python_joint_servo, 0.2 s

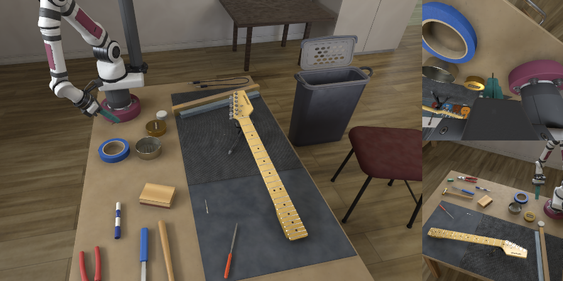R joints 33 28 140 14 53 -5, 158 -5 924, -22 54 -81, -93 -38 0, 0. Camera 1149 178 1637, -74 15 -66, 20 98 0
arm.servo_j([0.574, 0.496, 2.452, 0.245, 0.924, -0.087])
arm.gripper.move(0.000)

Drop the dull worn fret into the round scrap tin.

arm.servo_j([0.504, 0.507, 2.418, 0.266, 0.942, -0.067])
